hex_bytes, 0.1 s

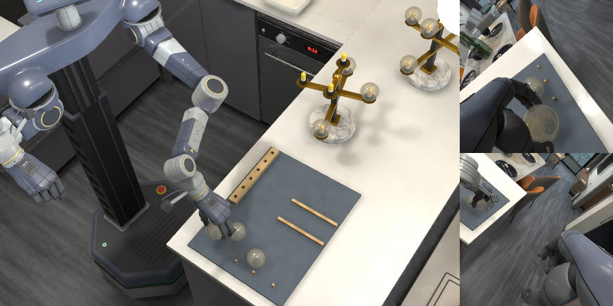R -539 1204 789, 0 100 0, 85 0 -53, 24, tips 15 20 125, 15 74 126, 6 44 75, -10 40 66, -21 40 59. L -153 1504 834, 0 100 0, -81 0 59, 54, tips 15 -10 124, 24 -79 125, 6 -79 125, -10 -41 57, -22 -40 52. Base. Camera 1614, -6 80 59, 100 8 0

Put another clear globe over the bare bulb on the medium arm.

800800800800800800C078008008008008008008008008008008008008008008006FA82376C80B8017E3977800800800800800800800800800800800800800800800800800800
